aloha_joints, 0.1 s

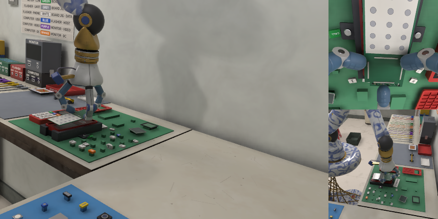R joints -13 32 -46 116 40 46 -118, 447 -156 896, 7 6 -100, 51 86 9, 46, tips 0 -31 133, 27 16 132, -27 16 132. Torso joints 520. Base. Camera -83 -678 1122, 86 45 -24, 49 -86 13
[-0.222, 0.565, -0.811, 2.019, 0.705, 0.811, -2.053, 0.33, 0.000, -0.031, 0.133, 0.027, 0.016, 0.132, -0.027, 0.016, 0.132, 0.520, 0.000, 0.000, 0.000]

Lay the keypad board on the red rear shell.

[-0.225, 0.570, -0.812, 2.014, 0.701, 0.817, -2.046, 0.33, 0.000, -0.030, 0.132, 0.027, 0.016, 0.132, -0.027, 0.016, 0.132, 0.520, 0.000, 0.000, 0.000]
